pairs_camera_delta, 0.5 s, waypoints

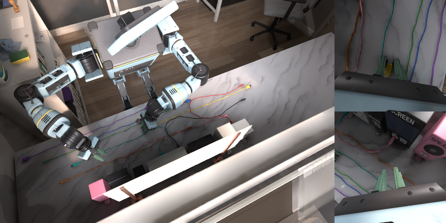R -330 230 989, 40 57 72, -33 82 -47, 20. L -141 107 1155, -38 62 69, -44 -78 45, 23. Base. Camera 1069, 0 -50 -87

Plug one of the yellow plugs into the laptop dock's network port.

R: position x=+0 y=+0 z=+0 | L: position x=+22 y=-9 z=+7 rotation rx=+0.0 ry=+0.0 rz=+0.1 | base forward=+0 left=+0 turn_left=+0.0
